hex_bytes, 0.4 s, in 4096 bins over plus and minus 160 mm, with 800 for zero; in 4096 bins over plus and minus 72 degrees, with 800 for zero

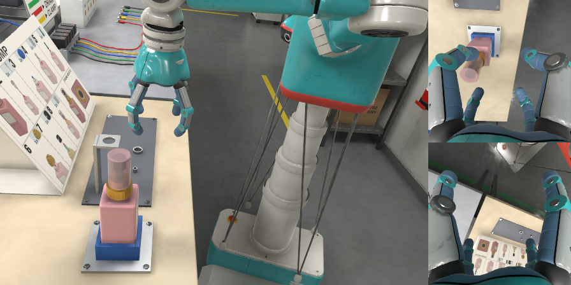R 123 232 1108, 0 100 0, -24 0 -97, 126, tips 0 -73 123, 72 0 123, 0 72 123, -72 0 123. L -50 314 520, -1 100 0, 60 0 80, 75, tips 0 44 123, 44 0 123, 0 -44 123, -44 0 123. Base. Camera 591, 8 56 83, 99 -14 0

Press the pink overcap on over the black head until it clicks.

done
